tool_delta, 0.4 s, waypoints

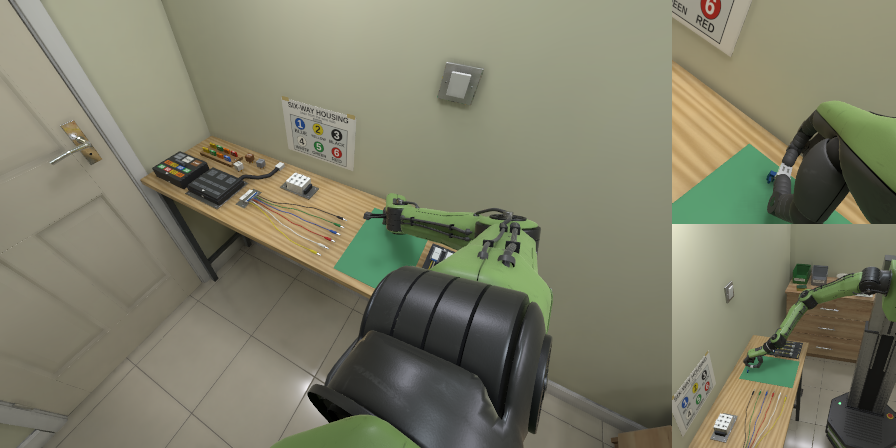R 170 688 656, -4 95 30, 27 -27 92, 4, tips 18 33 106, 18 59 108, 6 45 65, -10 42 58. Head -55 48. Camera 1527, 0 74 67, 100 0 0

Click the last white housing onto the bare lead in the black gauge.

R497474495513507450496t500501499i501496498m500500499r500500500
